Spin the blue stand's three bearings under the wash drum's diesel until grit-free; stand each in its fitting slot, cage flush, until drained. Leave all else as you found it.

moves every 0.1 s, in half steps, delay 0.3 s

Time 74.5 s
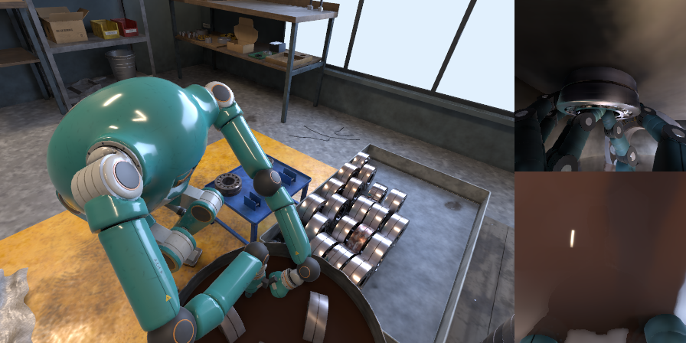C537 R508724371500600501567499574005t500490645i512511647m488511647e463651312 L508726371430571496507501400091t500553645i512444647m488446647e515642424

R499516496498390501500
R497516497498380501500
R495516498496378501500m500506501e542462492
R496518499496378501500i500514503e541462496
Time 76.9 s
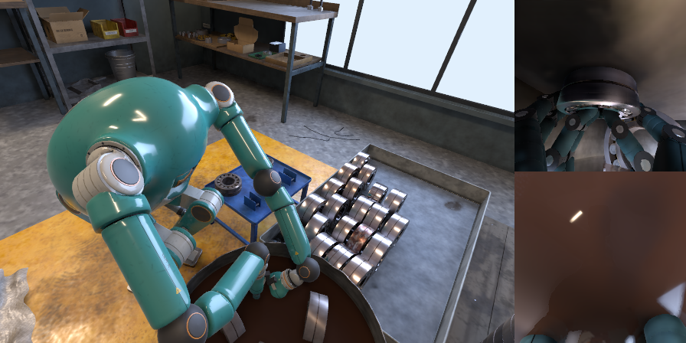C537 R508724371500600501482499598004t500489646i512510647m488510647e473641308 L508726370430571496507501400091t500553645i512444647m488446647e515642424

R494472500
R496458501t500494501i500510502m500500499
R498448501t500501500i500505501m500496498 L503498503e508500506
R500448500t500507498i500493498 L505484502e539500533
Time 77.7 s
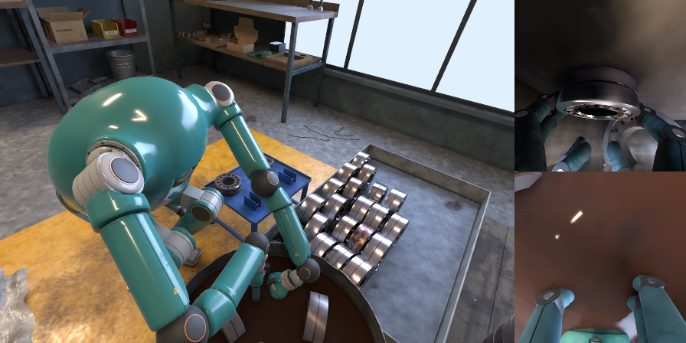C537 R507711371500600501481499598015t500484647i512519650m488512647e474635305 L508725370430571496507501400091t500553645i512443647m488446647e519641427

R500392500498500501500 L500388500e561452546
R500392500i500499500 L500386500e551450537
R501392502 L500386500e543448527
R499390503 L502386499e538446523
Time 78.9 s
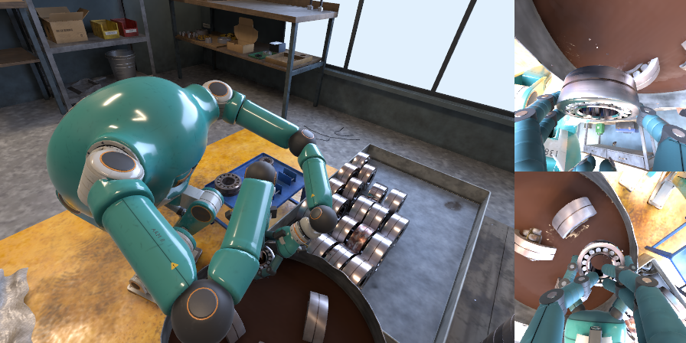C537 R507652371500600499481501598004t500489645i512510647m488510647e486604300 L508668370430571495507500400091t500553645i512443647m488446647e544616447

hold
L502494499500500500500
hold
hold
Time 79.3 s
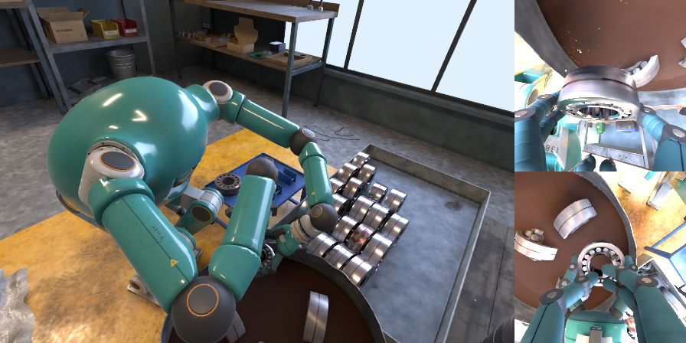C537 R507652371500600499481501598004t500489645i512510647m488510647e486604300 L508668370429571495507500400091t500553645i512443647m488446647e544616447

hold
hold
hold
hold
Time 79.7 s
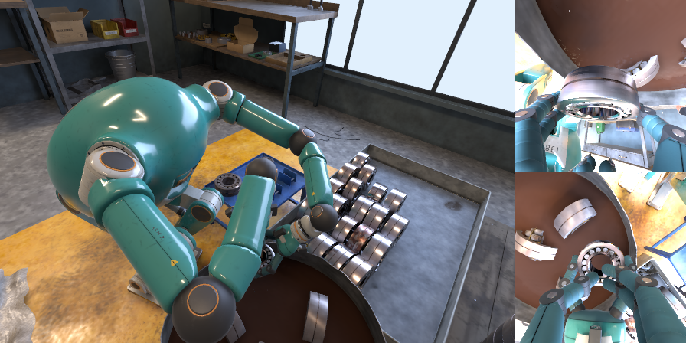C537 R507652371500600499481501598004t500489645i512510647m488510647e486604300 L508669370429570495507500400091t500553645i512443647m488446647e544616447

hold
hold
hold
hold
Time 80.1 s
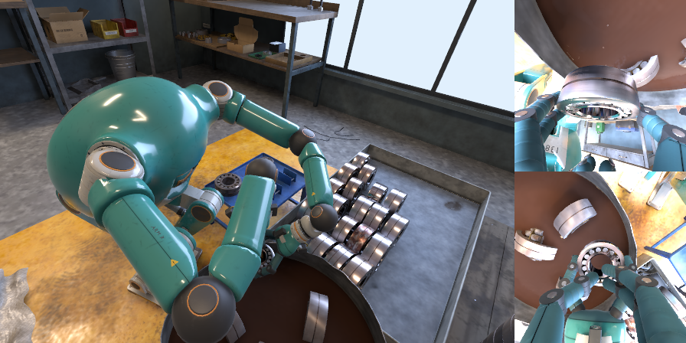C537 R507652371500600499481501598004t500489645i512510647m488510647e486604300 L508669370429570495507500400091t500553645i512443647m488446647e544616447

hold
hold
hold
hold
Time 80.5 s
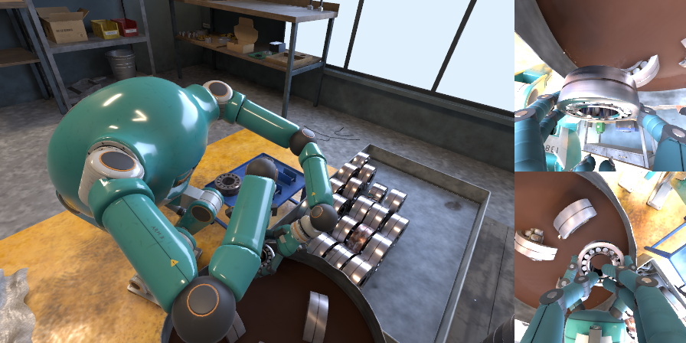C537 R507652371500600499481501598004t500489645i512510647m488510647e486604300 L508669370429570495507500400091t500553645i512443647m488446647e544616447

hold
hold
hold
hold
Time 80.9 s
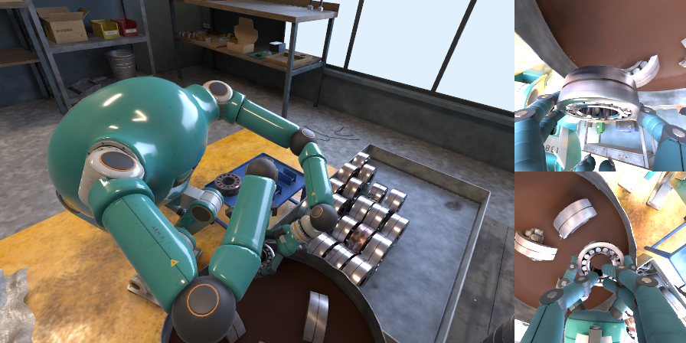C537 R507652371500600499481501598004t500489645i512510647m488510647e486604300 L508669370429570495507500400091t500553645i512443647m488446647e544616447

hold
hold
hold
hold
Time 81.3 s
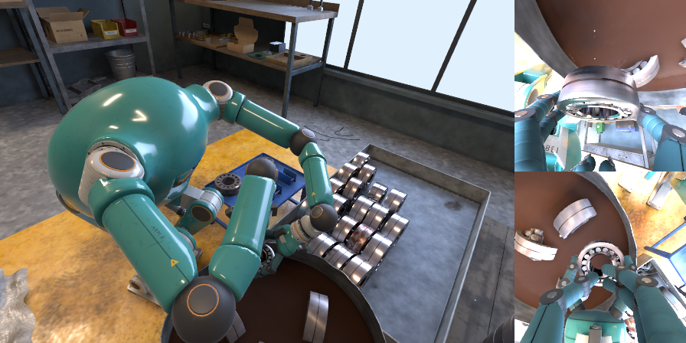C537 R507652371500600499481501598004t500489645i512510647m488510647e486604300 L508669370429570495507500400091t500553645i512443647m488446647e544616447

hold
hold
hold
hold
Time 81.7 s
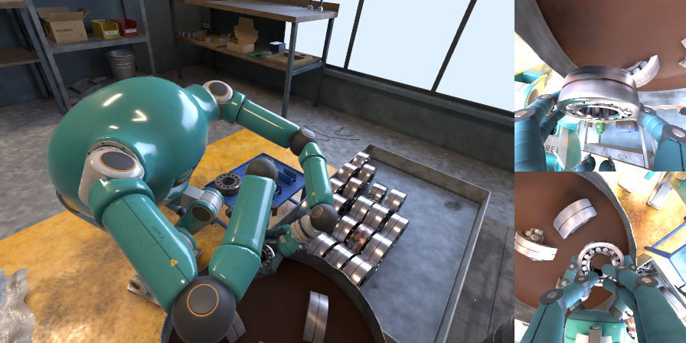C537 R507652371500600499481501598004t500489645i512510647m488510647e486604300 L508669370429570495507500400091t500553645i512443647m488446647e544616447

R499500496
R501500474 L503492501
R505498447 L509492501501500496500
R506498432 L529490503501500485500
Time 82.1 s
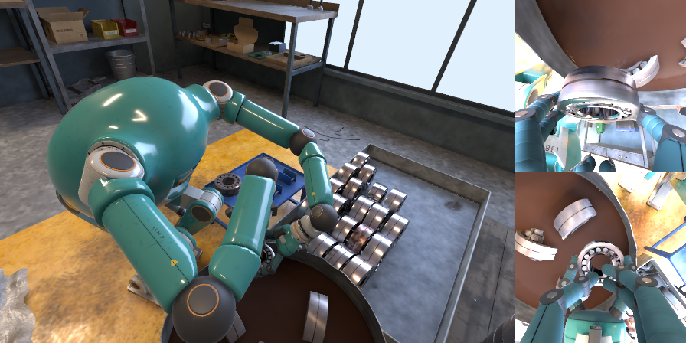C537 R507652371500600499481501598004t500489645i512510647m488510647e486604300 L508669370429570495507500400091t500553645i512443647m488446647e544616447

R503500431 L553486505502500470500
R504500439 L576482505504500456500
R503500448 L589484507505500447500
R504498458 L598484508505498443500
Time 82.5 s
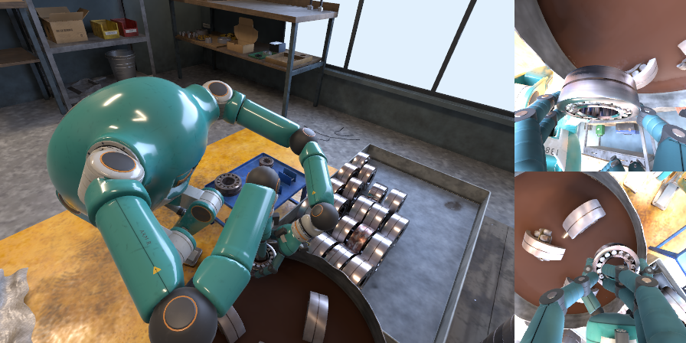C537 R508652359500600499481501598004t500489645i512510647m488510647e475601291 L513668371435576496507500400091t500553645i512443647m488446647e545612447

R501498468 L598482508505498441500e509436495
R502500480 L598482508505500441500e505440496
R500500489 L599484510505500441500e502450495
L598484508505500441500e500458494
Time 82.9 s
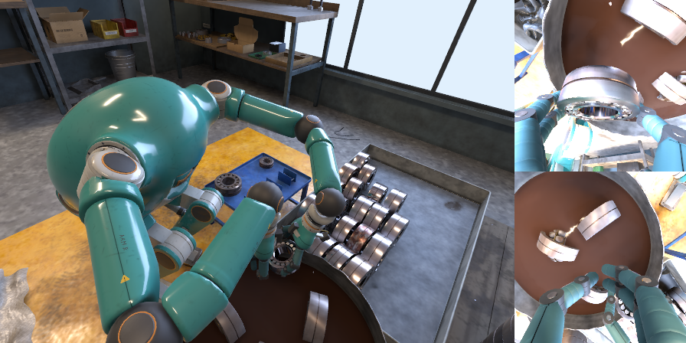C537 R509652349500600499481500598004t500489645i512510647m488510647e468599286 L533667372469595498508501400091t500553645i512443647m488446647e548599447

L598486508507500440500e498466488
L598486508506500439500e497474484
L598486508504500439500e496480482
L598486508504500439500e494488483
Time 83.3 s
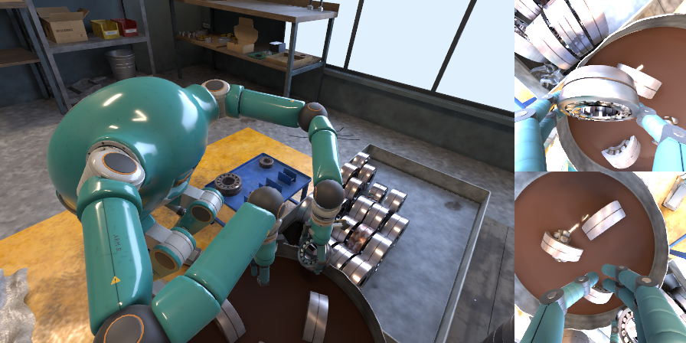C537 R509652346500600499481501598004t500489645i512510647m488510647e467599286 L558666374518598502509501400092t500553645i512443647m488446647e548591446

L596488509505500441500e493496481
L579490506504500452500e494502483
L556490503503500465500e495506480
L529490503501500478500
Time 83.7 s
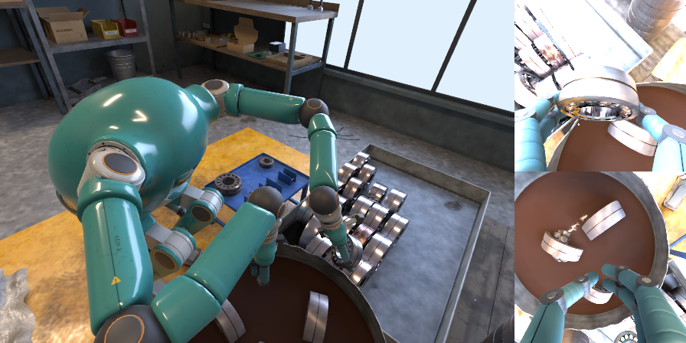C537 R509652346500600499481501598004t500489645i512510647m488510647e467599286 L578665376553584505509500400092t500553645i512443647m488446647e547589442

hold
L500490500501500497500
hold
hold
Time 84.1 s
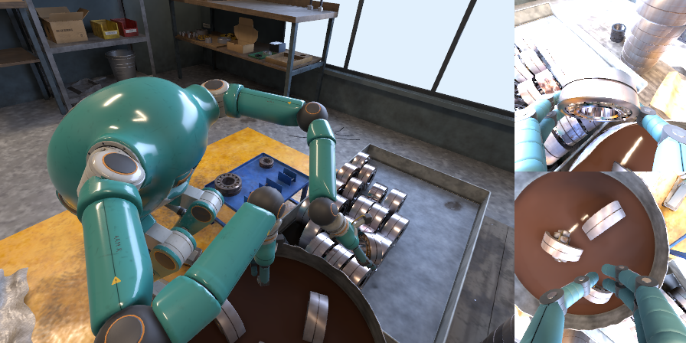C537 R509652346500600499481501598004t500489645i512510647m488510647e467599286 L588664377570571506509499400092t500553645i512443647m488446647e546590441

hold
B499500502
B497501509
B494502520
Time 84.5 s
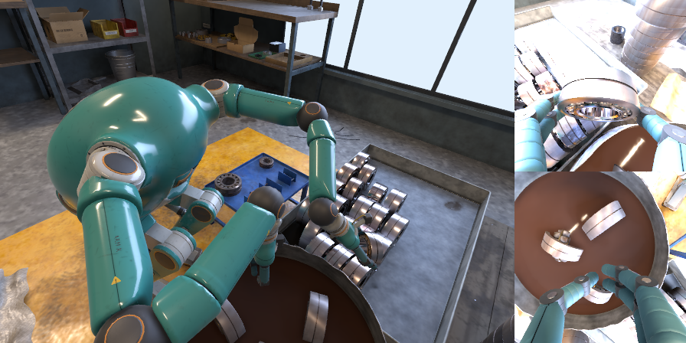C537 R509652346500600499481501598004t500489645i512510647m488510647e467599286 L589664377570571507510500400092t500553645i512443647m488446647e546590440

B491503533
B488504544
B485505553
B483506561
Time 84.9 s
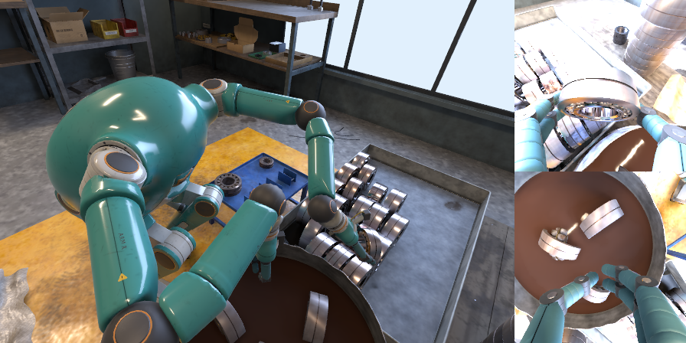C537 R512652354500600499476501597004t500489645i512510647m488510647e473599291 L589664388570571511515500401092t500553645i512443647m488446647e543590449

B481506568
B480506573
L496490498 B479506576
B478506577
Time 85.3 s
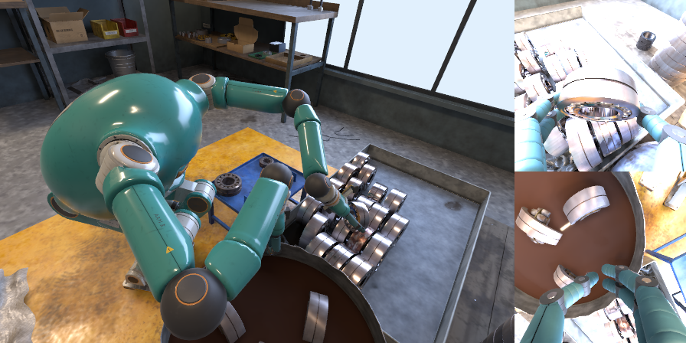C537 R517652374500600499461501592004t500489645i512510647m488510647e490599309 L588664421567571521530500405092t500553645i512443647m488446647e530590478

B479506576
B480506572
B481506567
B483505560
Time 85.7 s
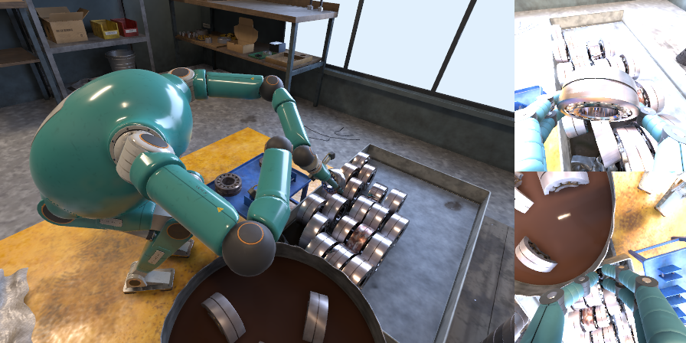C537 R518652409500600499439501579004t500489645i512510647m488510647e507599336 L574664473559571538554500416092t500553645i512443647m488446647e507590510

B486504552
B489504542
B491503531
B494502519
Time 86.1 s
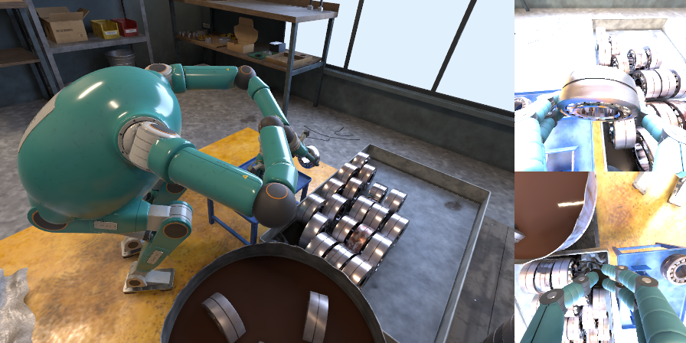C537 R513652432500600499426501567004t500489645i512510647m488510647e516599360 L558664504552571547567500426092t500553645i512443647m488446647e484590530

B498501508
hold
hold
hold
